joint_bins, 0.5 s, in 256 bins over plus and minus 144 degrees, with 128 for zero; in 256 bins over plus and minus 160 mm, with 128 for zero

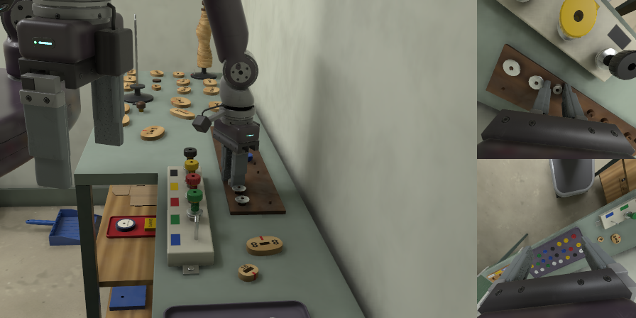R joints 5 -6 21 113 0 52 -5, 354 -215 264, 0 0 -100, 0 100 0, 94. L joints 14 29 37 96 0 18 30, 402 273 24, -1 0 -100, -69 72 1, 25. Torso joints 682. Base. Camera 572 -602 442, -17 91 -39, 98 20 5

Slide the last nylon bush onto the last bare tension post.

128 128 128 128 128 128 128 255 128 128 128 128 128 128 128 36 128 128 128 128
